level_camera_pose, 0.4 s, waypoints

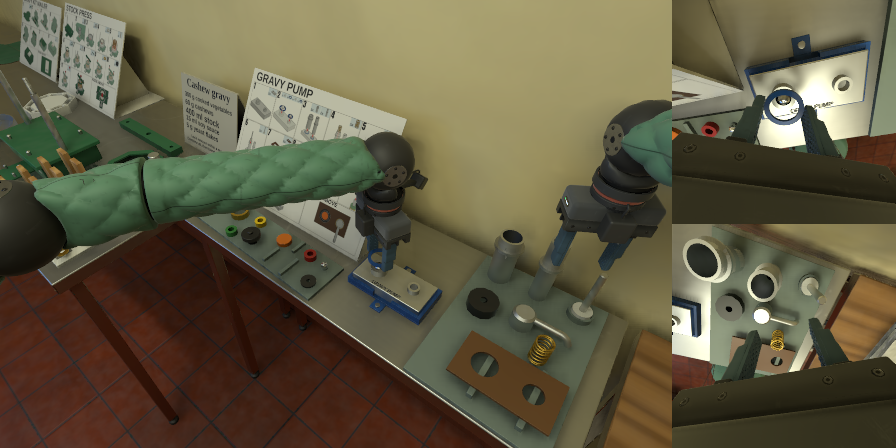R 359 470 421, 0 100 0, 99 0 -17, 58. L 64 561 523, 0 100 0, 42 0 -91, 45. Base. Camera 637, -2 68 74, 100 3 0
R590617355500600500599500483058 L516640381500600500542500409045 B500500500

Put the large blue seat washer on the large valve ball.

L516645381500600500542500409041
